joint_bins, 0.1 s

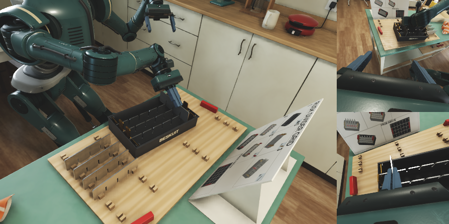R joints 94 18 -105 98 -134 101 117, 554 -117 106, 64 -46 -62, -59 -81 0, 2. L joints 18 45 25 130 -84 97 -15, 377 256 228, 46 -69 -56, -83 -55 0, 110. Torso joints 294. Base. Camera 625 -815 633, -11 77 -63, 96 24 12

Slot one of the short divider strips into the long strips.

127 128 127 128 127 128 129 0 128 128 128 128 128 128 128 255 128 128 128 128
